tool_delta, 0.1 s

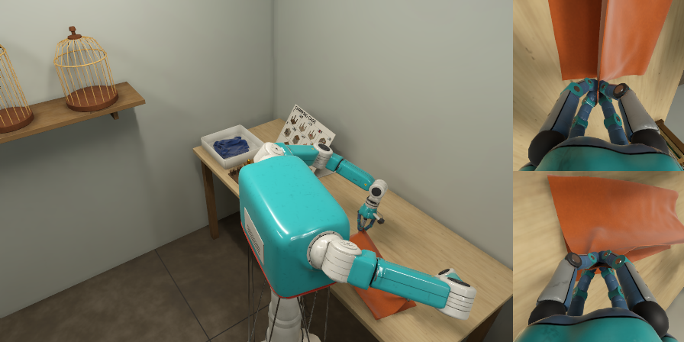R 541 1273 932, -44 81 39, 53 -12 84, 0, tips 0 -6 122, 6 0 124, 0 6 125, -8 0 125. L 450 1268 1283, -24 96 -12, -39 -21 -89, 0, tips 0 6 124, 8 0 124, 0 -7 124, -5 0 127. Base. Camera 1353, -1 59 81, 100 2 0

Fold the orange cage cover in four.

R480512508502501502500t500521484i467500471m500466471r535500471 L515485513499500500500t500474482i467500472m500533472r539500468 B500500500
